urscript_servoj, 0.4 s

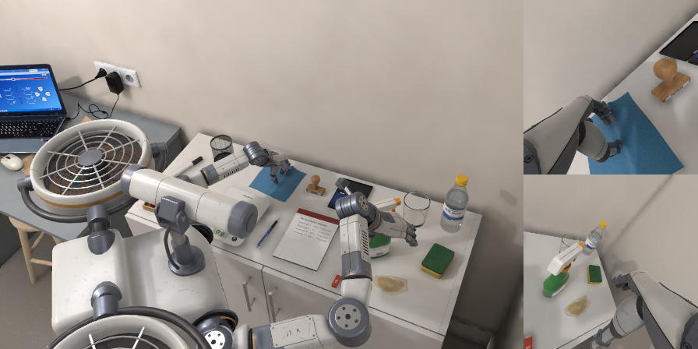R joints 99 16 -81 84 -117 88 -113, 531 9 232, 0 0 -100, 100 0 0, 96, tips 15 -12 123, 21 106 124, 4 106 125, -13 107 122, -28 104 102. L joints -9 61 18 89 41 -64 33, 403 544 22, 0 2 -100, -77 -63 -1, 35, tips 15 -22 124, 24 -72 125, 6 -72 125, -10 -40 66, -21 -39 60. Torso joints 484. Camera 95 -703 1303, 14 70 -70, 95 -29 -10
servoj([1.7330, 0.2705, -1.4179, 1.4662, -2.0344, 1.5354, -1.9745]) # right
rq_move(0) # right
set_thumb([0.015, -0.012, 0.123]) # right
set_index([0.021, 0.106, 0.124]) # right
set_middle([0.004, 0.106, 0.125]) # right
set_ring([-0.013, 0.107, 0.122]) # right
set_little([-0.028, 0.104, 0.102]) # right
servoj([-0.1544, 1.0687, 0.3066, 1.5475, 0.7109, -1.1139, 0.5798]) # left
rq_move(163) # left
set_thumb([0.015, -0.022, 0.124]) # left
set_index([0.024, -0.072, 0.125]) # left
set_middle([0.006, -0.072, 0.125]) # left
set_ring([-0.010, -0.040, 0.066]) # left
set_little([-0.021, -0.039, 0.060]) # left
set_torso([0.484])

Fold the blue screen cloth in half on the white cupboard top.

servoj([1.7327, 0.2672, -1.4187, 1.4614, -2.0347, 1.5347, -1.9760]) # right
servoj([-0.1443, 1.0483, 0.2801, 1.5225, 0.6927, -1.0833, 0.5763]) # left
set_middle([0.006, -0.071, 0.125]) # left
set_little([-0.021, -0.039, 0.059]) # left
